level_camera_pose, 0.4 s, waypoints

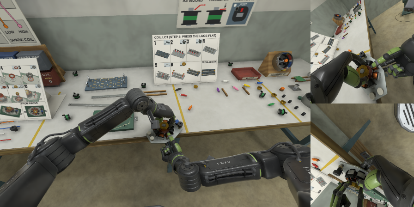R 60 559 327, -29 -2 96, -2 100 1, 26, tips 14 26 124, 24 68 125, 6 68 125, -10 43 56, -22 42 51. L 39 522 363, -1 100 0, -90 -1 -43, 36, tips 15 -23 124, 24 -72 125, 6 -75 125, -10 -43 56, -22 -42 51. Base. Head -6 46. Camera 1375, 0 72 70, 100 0 0
R515640332471498596498600501026t500500500i500500500m500500500r500500500l500500500 L510631341499600500410499457036t500500500i500500500m500500500r500500500l500500500 B500500500 E500500

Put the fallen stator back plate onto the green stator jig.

R515638331471498596498600502045t500489500i500511500m500511500r500500503l500499502 L510630341499600500410499457021t502479494i498512497m501510497
